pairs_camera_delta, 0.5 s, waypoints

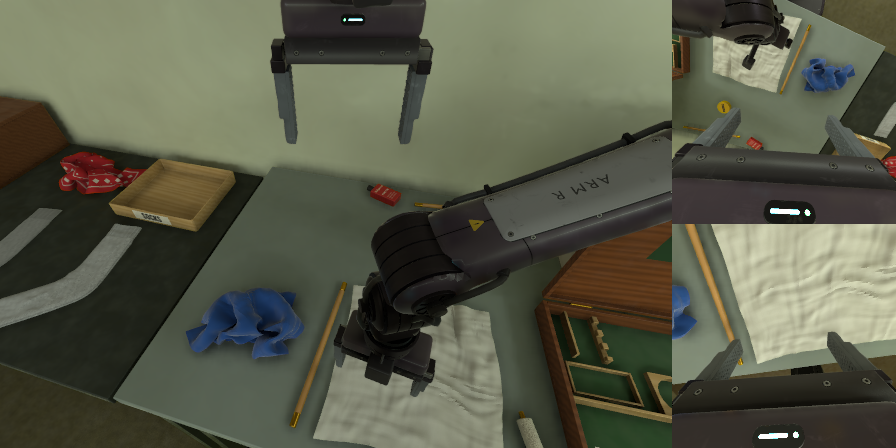R 65 232 497, -3 72 70, 94 26 -23, 110. L 13 -101 338, 0 70 72, -100 0 0, 110. Base. Head 0 46. Camera 621, 0 -70 -72

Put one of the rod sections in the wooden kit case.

R: position x=+5 y=+0 z=+2 rotation rx=+1.4 ry=-0.2 rz=-2.8 | L: position x=+0 y=+0 z=+0 rotation rx=+0.0 ry=+0.0 rz=+0.0 | head pan=-0.1 tilt=+0.0
